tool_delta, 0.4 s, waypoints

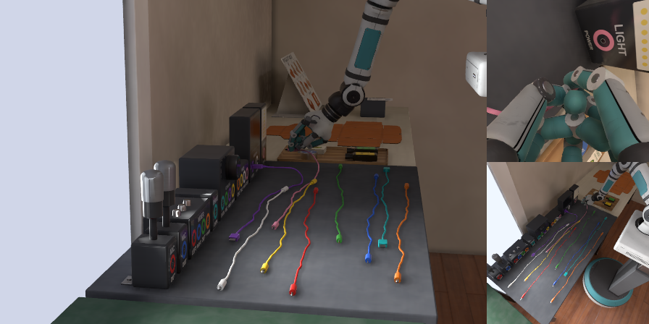R 157 464 2303, -66 72 20, 6 -21 98, 15, tips 0 13 126, 8 -4 145, 1 16 148, 14 -10 105, 22 8 81. Base. Camera 519, 0 21 98, 100 0 0

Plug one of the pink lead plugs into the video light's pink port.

R512499532508501491504t500515476i492512492m502486495r498493489l498498512 B500500500
